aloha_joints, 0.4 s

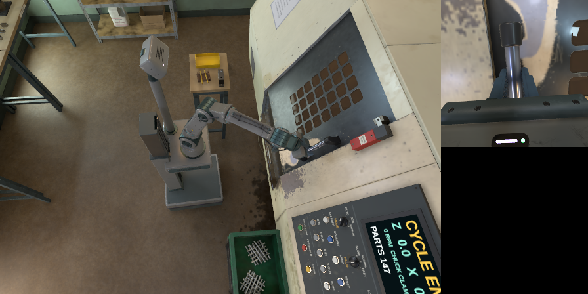R joints 28 14 -13 69 34 59 -43, 602 -296 496, 75 -5 -66, 6 100 -1, 22. Torso joints 511. Base. Camera 128 -704 1545, 7 41 -91, 99 -13 1
[0.482, 0.247, -0.223, 1.199, 0.593, 1.026, -0.757, 0.20, 0.511, 0.000, 0.000, 0.000]

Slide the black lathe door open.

[0.314, 0.120, -0.187, 1.355, 0.428, 0.906, -0.575, 0.00, 0.511, 0.000, 0.000, -0.005]
